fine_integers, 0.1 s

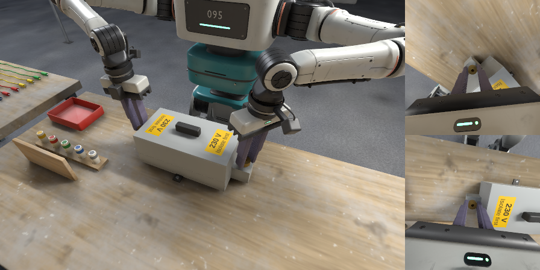R 429 -117 73, -1 10 -99, -1 99 10, 26. L 417 215 73, 0 -10 -100, 83 -56 5, 27. Base. Camera 807 294 521, -65 -34 -68, -45 89 -2
42893,-11703,7346,191,-31304,-1621,2605,41698,21508,7304,26999,14310,-709,2729,0,0,0

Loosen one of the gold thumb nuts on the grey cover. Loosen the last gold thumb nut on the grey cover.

42992,-11663,7345,7347,-30732,-1667,2208,41702,21411,7306,23106,20076,-1028,2273,2,-1,3
